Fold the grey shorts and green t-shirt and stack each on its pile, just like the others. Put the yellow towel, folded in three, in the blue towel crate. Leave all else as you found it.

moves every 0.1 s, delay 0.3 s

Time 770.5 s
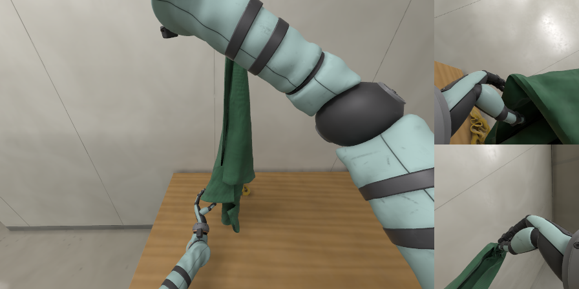C529 R510483360541553574526415547000t511534605i518542605m502541603e549516302 L492626364563458565572500430063t513499605i518423605m504423605e448631258 E500528

Lt500496500i500504500m500505500
Lt500496500i500504500m500505500
Lt500496500i500505500m500505500
Lt500496500i500505500m500505500
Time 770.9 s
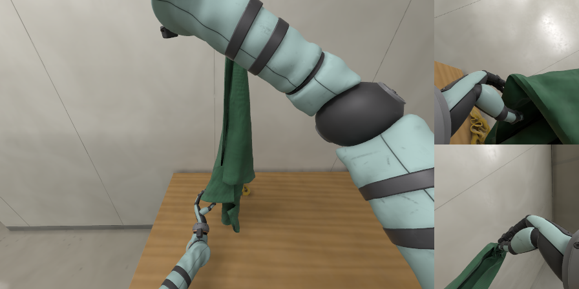C529 R510483360541553574526415547000t511534605i518542605m502541603e549516302 L492626364563458565572500430053t513494605i517427605m504429605e448631258 E500528

Lt500496500i500505500m500505500
Lt500496500i500505500m500505500
Lt500496500i500505500m500505500
Lt500496500i500505500m500505500
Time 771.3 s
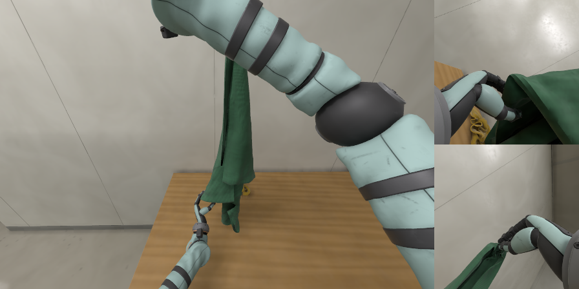C529 R510483360541553574526415547000t511534605i518542605m502541603e549516302 L492626364563458565572500430043t513490605i517433605m504435605e448631258 E500528

Lt500496500i500506500m500505500
Lt500495500i500506500m500505500
Lt500495500i500506500m500505500
Lt500495500i500506500m499505500
